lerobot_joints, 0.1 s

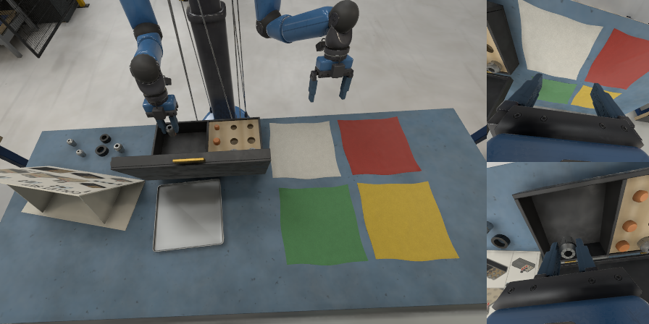R joints -12 2 110 -3 -101 11, 471 -142 156, 19 0 -98, 0 100 0, 32. L joints 33 3 120 11 -106 -28, 445 405 224, 34 0 -94, 0 100 0, 94. Torso joints 837. Base. Camera 958 106 788, -46 0 -89, 8 100 -4
{"right_j1.pos": -12.2, "right_j2.pos": 1.8, "right_j3.pos": 110.4, "right_j4.pos": -2.6, "right_j5.pos": -101.5, "right_j6.pos": 11.4, "right_grip.pos": 34, "left_j1.pos": 33.2, "left_j2.pos": 3.4, "left_j3.pos": 119.7, "left_j4.pos": 11.1, "left_j5.pos": -105.8, "left_j6.pos": -28.3, "left_grip.pos": 100, "t1.pos": 837.1, "forward.pos": 0.0, "left.pos": 0.0, "turn_left.pos": 0.0}

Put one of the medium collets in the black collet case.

{"right_j1.pos": -19.0, "right_j2.pos": 4.7, "right_j3.pos": 107.1, "right_j4.pos": -3.5, "right_j5.pos": -101.9, "right_j6.pos": 18.0, "right_grip.pos": 0, "left_j1.pos": 33.2, "left_j2.pos": 3.4, "left_j3.pos": 119.7, "left_j4.pos": 11.2, "left_j5.pos": -105.8, "left_j6.pos": -28.4, "left_grip.pos": 100, "t1.pos": 837.1, "forward.pos": 0.0, "left.pos": 0.0, "turn_left.pos": 0.0}
